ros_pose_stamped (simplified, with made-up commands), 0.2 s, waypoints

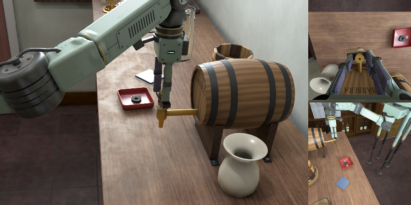R 787 -149 173, 0 0 -100, 29 96 0, 36. Camera 387 -866 637, 39 76 -52, 90 -43 6
pose: {position: {x: 0.7867, y: -0.1492, z: 0.1731}, orientation: {x: 0.149, y: 0.989, z: 0.001, w: 0.000}}
gripper: {position: 0.0365}

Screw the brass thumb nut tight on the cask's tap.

pose: {position: {x: 0.7867, y: -0.1492, z: 0.1731}, orientation: {x: 0.139, y: 0.990, z: 0.002, w: -0.001}}
